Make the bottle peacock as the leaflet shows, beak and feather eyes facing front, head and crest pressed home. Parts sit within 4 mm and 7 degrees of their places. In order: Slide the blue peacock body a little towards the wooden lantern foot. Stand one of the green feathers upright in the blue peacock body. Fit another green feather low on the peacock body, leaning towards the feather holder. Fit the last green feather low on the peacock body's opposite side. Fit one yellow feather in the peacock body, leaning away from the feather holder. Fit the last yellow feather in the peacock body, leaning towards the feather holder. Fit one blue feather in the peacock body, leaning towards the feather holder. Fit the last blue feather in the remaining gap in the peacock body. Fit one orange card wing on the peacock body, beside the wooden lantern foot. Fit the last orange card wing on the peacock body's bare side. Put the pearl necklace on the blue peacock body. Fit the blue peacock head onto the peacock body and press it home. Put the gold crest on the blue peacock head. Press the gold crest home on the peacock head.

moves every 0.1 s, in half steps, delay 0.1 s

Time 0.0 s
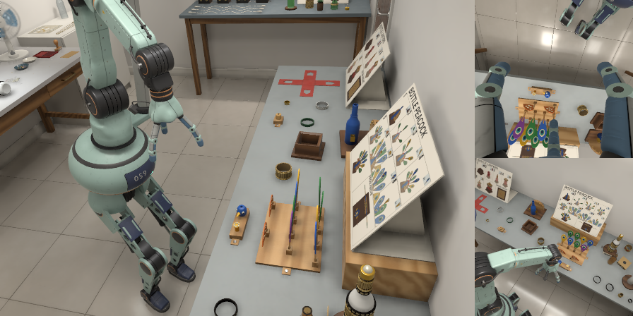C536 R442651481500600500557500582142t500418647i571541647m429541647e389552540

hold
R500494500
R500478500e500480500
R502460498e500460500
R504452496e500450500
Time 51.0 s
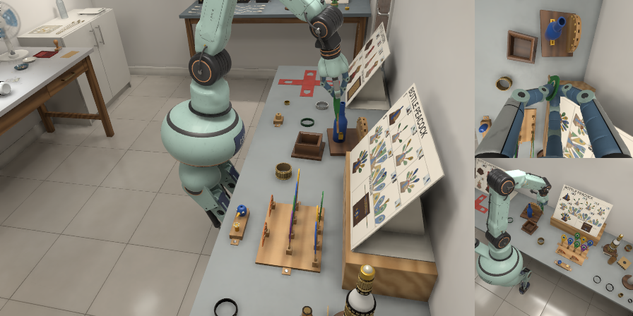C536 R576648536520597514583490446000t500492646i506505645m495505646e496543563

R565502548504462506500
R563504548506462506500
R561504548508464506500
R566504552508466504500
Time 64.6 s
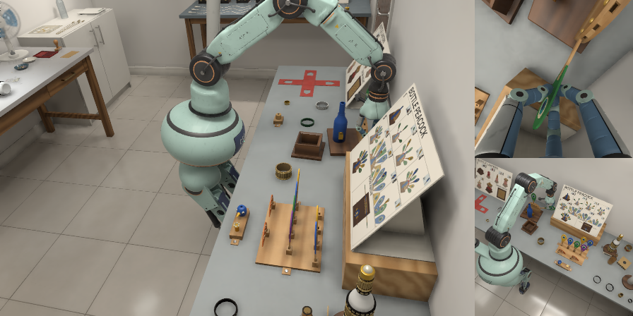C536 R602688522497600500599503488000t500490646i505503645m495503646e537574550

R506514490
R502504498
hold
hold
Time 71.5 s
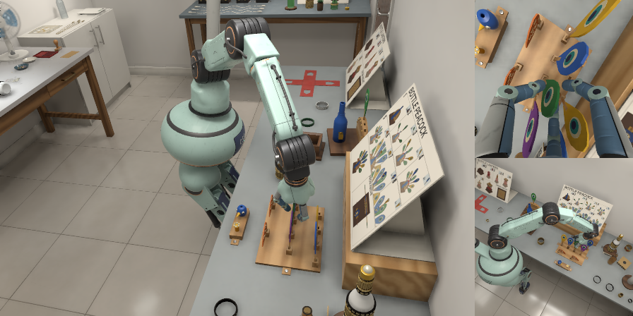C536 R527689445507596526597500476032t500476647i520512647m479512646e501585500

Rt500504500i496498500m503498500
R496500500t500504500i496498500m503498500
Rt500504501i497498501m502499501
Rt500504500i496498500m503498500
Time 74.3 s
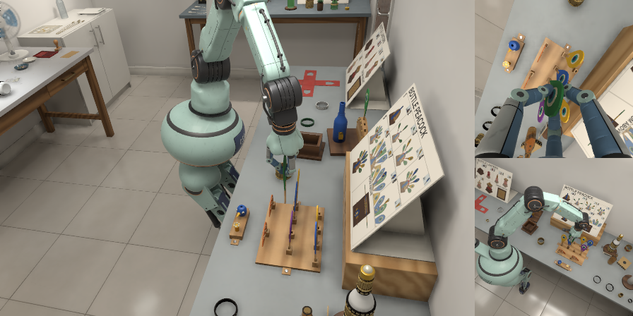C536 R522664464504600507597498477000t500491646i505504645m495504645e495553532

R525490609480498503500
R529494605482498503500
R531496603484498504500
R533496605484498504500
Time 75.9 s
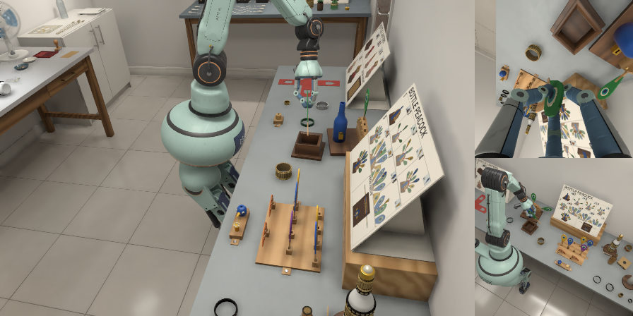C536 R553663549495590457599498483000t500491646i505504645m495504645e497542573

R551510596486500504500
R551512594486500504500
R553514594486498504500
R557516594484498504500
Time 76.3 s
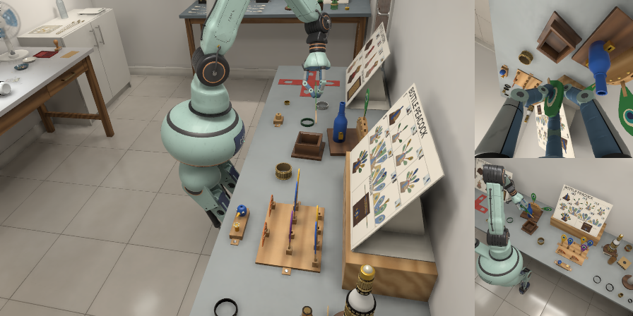C536 R565665572492583445599499484000t500491646i505504645m495504645e515551586

R561518590484498504500
R563522584484498504500
R570528578482498503500
R576534570482498503500
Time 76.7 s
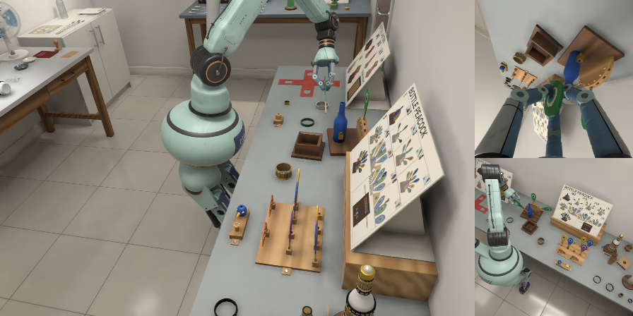C536 R577668589491577436599500485000t500491646i505504645m495504645e526562597

R580540561482498503500
R584546551482498503500
R587550539486498504500
R589552533492498502500
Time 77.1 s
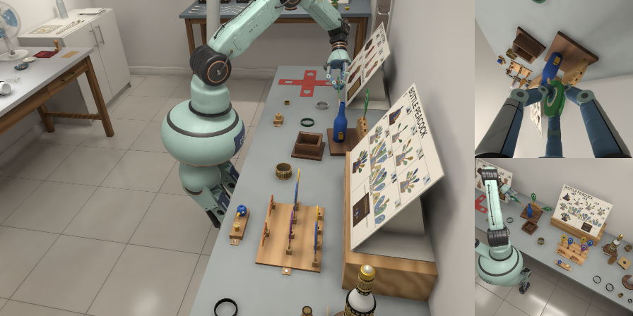C536 R593676602489567426599501486000t500491646i505504645m495504645e540584611

R579546522496498500500
R568542516
R552532510
R536520503
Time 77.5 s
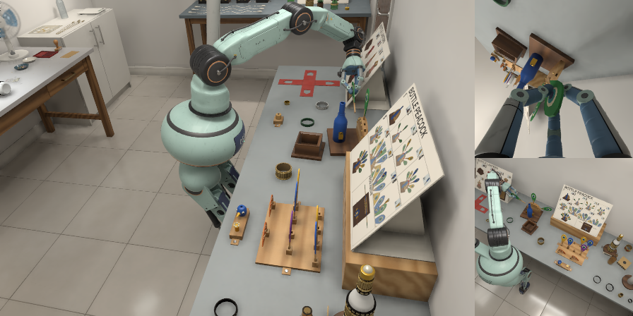C536 R610686608488563424599502486000t500491646i505504645m495504645e549611617

R520508501
hold
hold
hold
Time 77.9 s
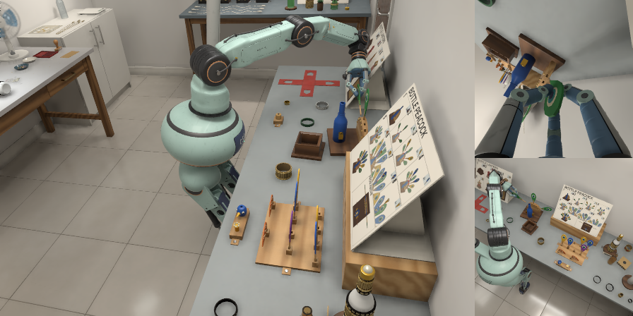C536 R615689609489563424599502487000t500491646i505504645m495504645e550621617

R496504496
R492506492502500502500
R492506488
R494508484
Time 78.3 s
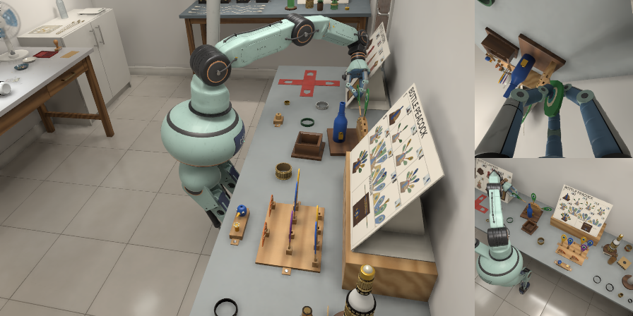C536 R614690608488564424599502487000t500491646i505504645m495504645e550618616

R497508482
R499508482
R499508482
R499508482
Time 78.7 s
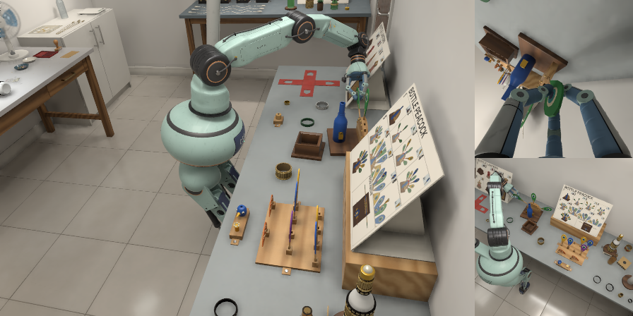C536 R613691605488564424599503487000t500491646i505504645m495504645e550616615

R499508480
R497510478
R497510478
R499510480
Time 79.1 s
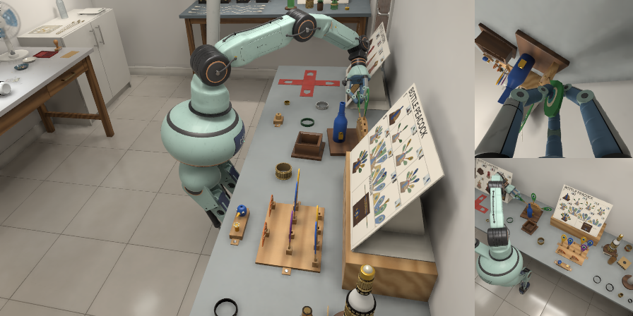C536 R613693600488564424599503487000t500491646i505504645m495504645e551613613

R498506484
R498504490
hold
hold
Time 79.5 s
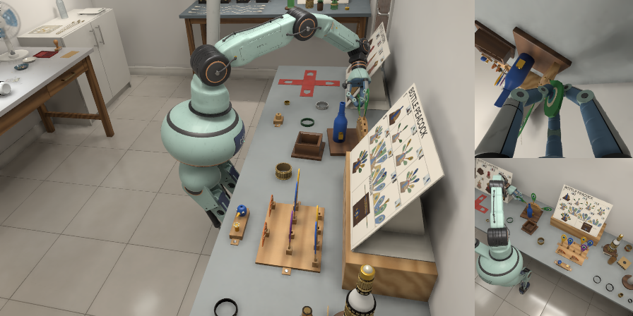C536 R612695597488564424599503487000t500491646i505504645m495504645e551612611

hold
hold
hold
hold
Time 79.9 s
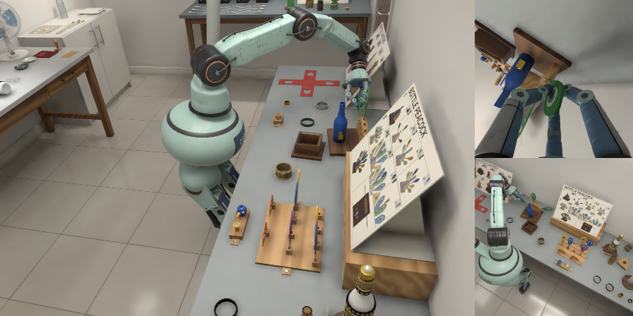C536 R612695597488564424599503487000t500491646i505504645m495504645e551612611

hold
Rt500515491i482489487m518489486
Rt500505497i494496496m506496496
Rt500499500i501500500m499500500
Rt500497500i503501500m498501500
Rt500496500i504502500m496502500
Rt500494500i506503500m494503500
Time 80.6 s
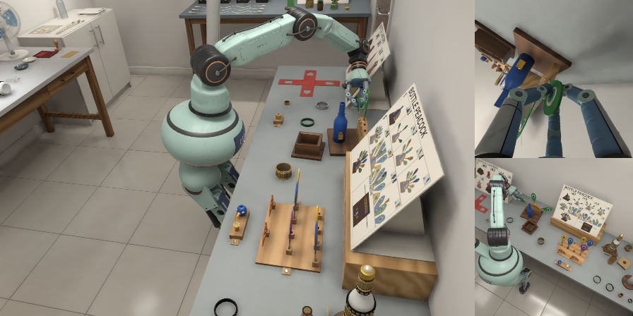C536 R612695597488564424599503487004t500488646i507505646m493505646e551612611

Ri506503501m494503501
Rt500498500m495502501
R502498502t500495500i507503501m493504501
R504492510t500493500i508504500m492504500
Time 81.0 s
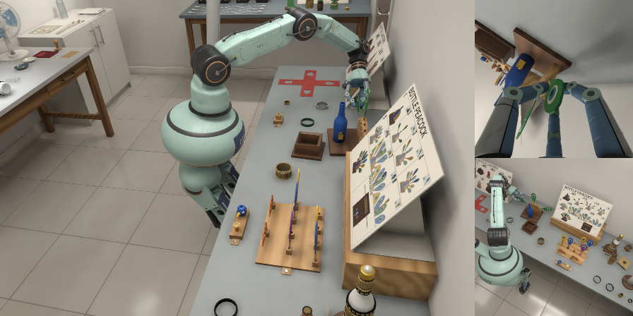C536 R612695597488564424599503487017t500483646i513509646m487508646e551612611

R507484518i506503500
R507478520
R506476514
R506472508
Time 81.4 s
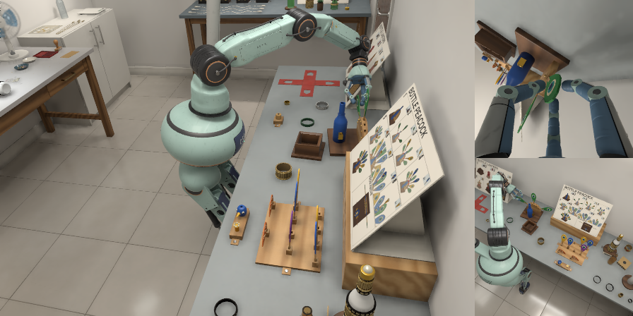C536 R614691600488564424599503487031t500476646i520512646m480512646e551613613

R504468500502500500500
R500458492504500498500
R495450482506500498500
R487440468510502498500
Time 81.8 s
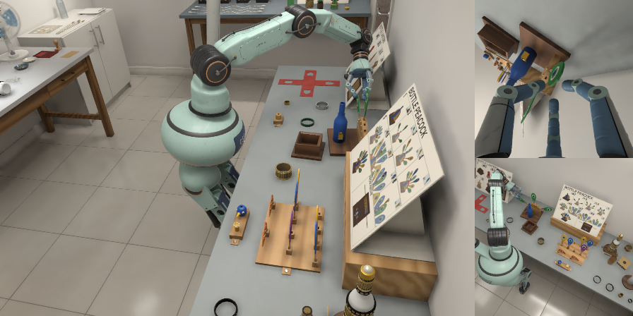C536 R614685600489565425599502487032t500476646i520512646m479512646e550608612

R477436451514502496500
R462436437518502495500
R448440426520502495500
R438454420520502497500
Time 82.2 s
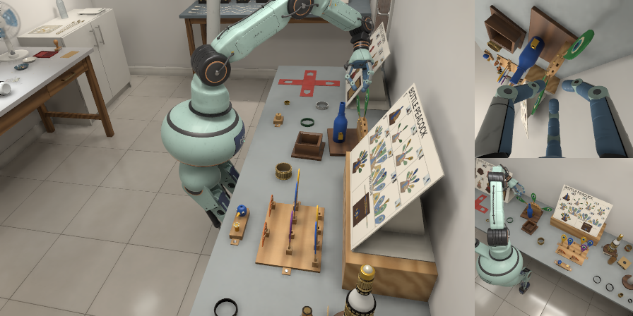C536 R608670589490574433599500486032t500476646i520512646m479512646e541579599

R435468416520504497500
R435478414518504497500
R435484412516502498500
R435486410516502498500
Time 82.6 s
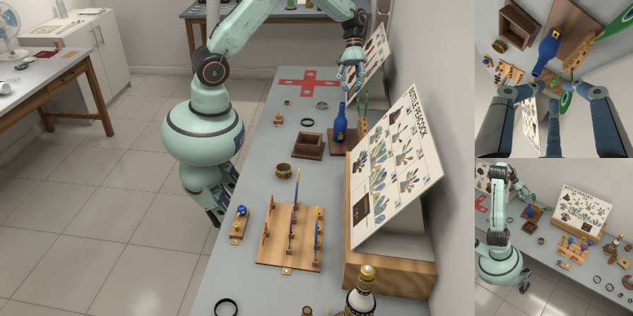C536 R596664573492582443599499485032t500476646i520512646m479512646e531564588

R437488408516504496500
R439490408514504498500
R439494408514502498500
R441496408514502498500
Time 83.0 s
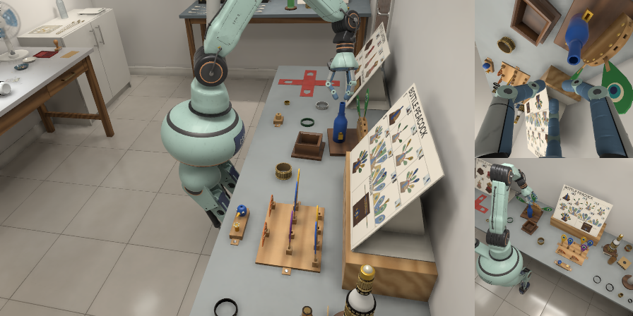C536 R582662554493588454598499483032t500476646i520512646m479512646e518553576

R441496406514502498500
R441498406514502498500
R441500406514502496500
R443504408512502496500
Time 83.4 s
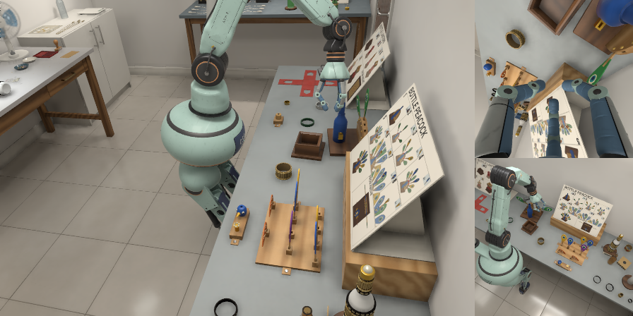C536 R567661531495594465598499481032t500476646i520512646m479512646e504546566

R443506406514504498500
R443506404514504498500
R445508406514502498500
R443510406516502498500
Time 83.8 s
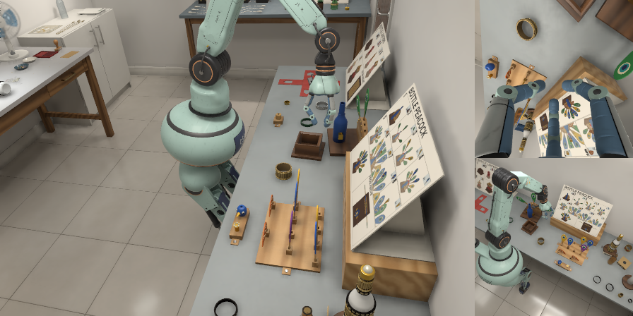C536 R557663514496597475598498479032t500476646i520512646m479512646e501545561

R445514404516502498500
R447520404516502496500
R451526406516502496500
R455534411518502499500
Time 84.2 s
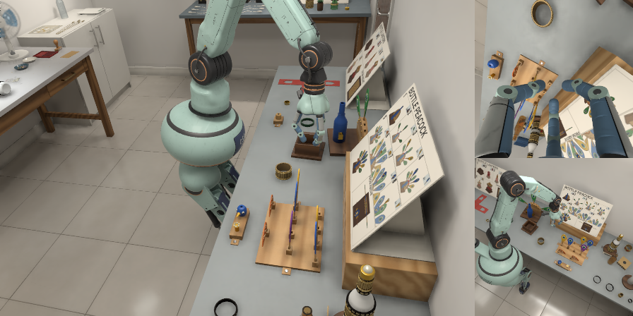C536 R545666494498599487597499477032t500476646i520512646m479512646e500547550

R462540421516502498500
R472542439510502498500
R481540459504500500500
R489540478502500500500
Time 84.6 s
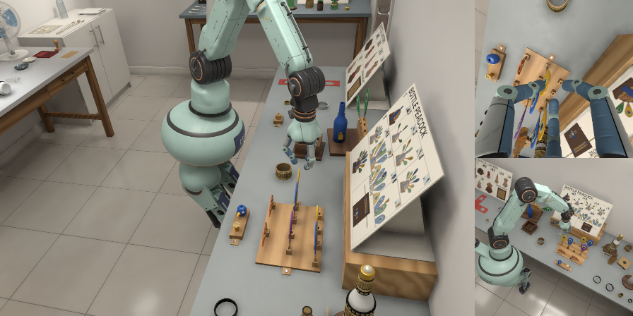C536 R536674477500600499597500475032t500476646i520512646m479512646e503554535

R494540488
R498540494
R500534498
R502520500
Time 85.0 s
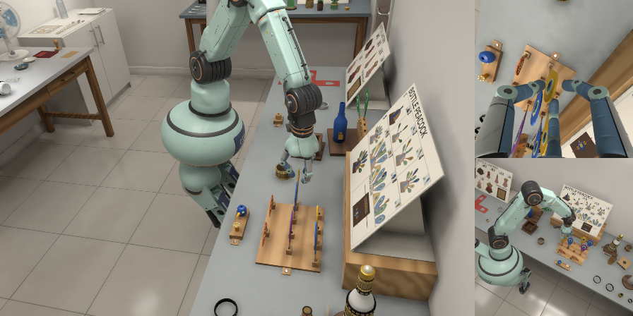C536 R534683473500600500597500475032t500476646i520512646m479512646e505559528

hold
hold
hold
R490500504t500502499i498498499m502499499
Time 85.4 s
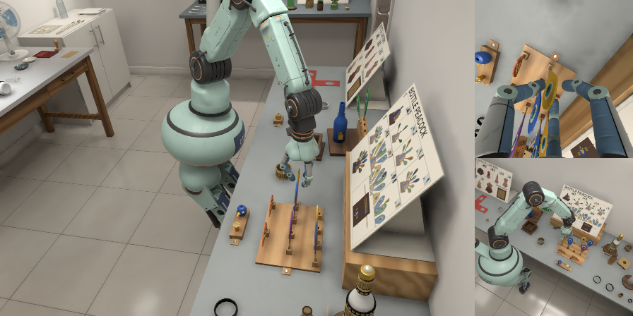C536 R535685473500600500597500475032t500476646i520512646m479512646e506560527

R484502506t500508497i491494496m509495496
R488500506t500504500i497498500m503498500
Ri498499501m501499501
R500500500t500501502i500500502m500500502
